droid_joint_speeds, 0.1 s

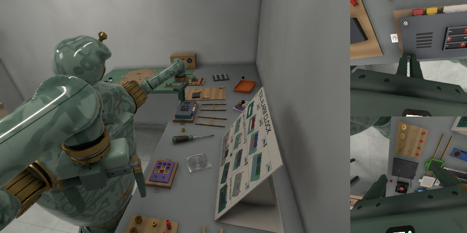R joints 147 49 -91 127 -90 120 -86, 346 -182 1082, -1 0 -100, 82 57 -1, 110. L joints 139 135 -96 102 128 -148 -165, 146 665 859, -1 1 -100, -16 -99 -1, 8. Torso joints 205. Base. Camera 598 -350 1404, -39 76 -51, 91 39 -12

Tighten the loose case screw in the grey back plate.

[0.00, 0.00, 0.00, 0.00, 0.00, 0.00, 0.00, 0.00, -0.02, 0.01, 0.01, 0.02, 0.01, 0.00, -0.01, 1.00, 0.000, 0.000, 0.000, 0.00]
